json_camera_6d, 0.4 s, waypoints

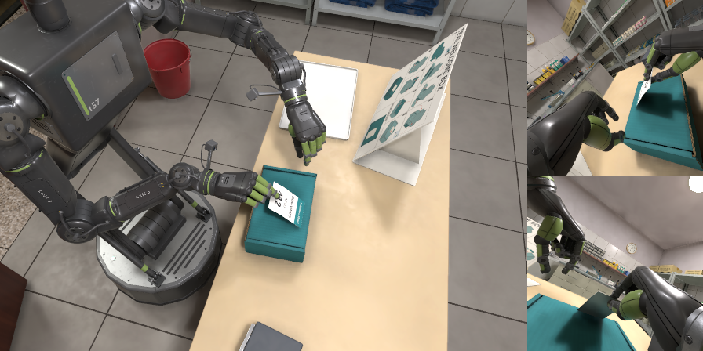R 24 51 943, 82 44 36, 50 -25 -83, 0, tips 16 41 124, 17 52 125, 7 45 63, -10 43 56, -22 42 51. L 102 -47 1003, 11 76 63, -38 -56 74, 11, tips 15 -28 125, 16 -65 125, 6 -43 74, -10 -40 66, -22 -39 60. Base. Camera 1759, 0 -55 -83
{"right": {"position": [0.024, 0.051, 0.943], "rotation": [0.276, -0.860, 0.428, 0.500, -0.252, -0.829], "gripper": 0.000, "thumb": [0.016, 0.041, 0.124], "index": [0.017, 0.052, 0.125], "middle": [0.007, 0.045, 0.063], "ring": [-0.010, 0.043, 0.056], "little": [-0.022, 0.042, 0.051]}, "left": {"position": [0.102, -0.047, 1.003], "rotation": [-0.920, 0.320, -0.226, -0.376, -0.559, 0.739], "gripper": 0.011, "thumb": [0.015, -0.028, 0.125], "index": [0.016, -0.065, 0.125], "middle": [0.006, -0.043, 0.074], "ring": [-0.010, -0.040, 0.066], "little": [-0.022, -0.039, 0.060]}, "base": [0.000, 0.000, 0.000]}

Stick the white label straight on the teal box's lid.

{"right": {"position": [0.018, 0.059, 0.954], "rotation": [0.277, -0.860, 0.429, 0.500, -0.252, -0.828], "gripper": 0.000, "thumb": [0.017, 0.050, 0.121], "index": [0.019, 0.041, 0.121], "middle": [0.007, 0.045, 0.063], "ring": [-0.011, 0.043, 0.055], "little": [-0.021, 0.042, 0.051]}, "left": {"position": [0.112, -0.008, 0.982], "rotation": [-0.933, 0.296, -0.204, -0.343, -0.565, 0.750], "gripper": 0.011, "thumb": [0.015, -0.028, 0.125], "index": [0.015, -0.065, 0.126], "middle": [0.006, -0.043, 0.074], "ring": [-0.010, -0.040, 0.066], "little": [-0.022, -0.039, 0.060]}, "base": [0.000, 0.000, 0.000]}
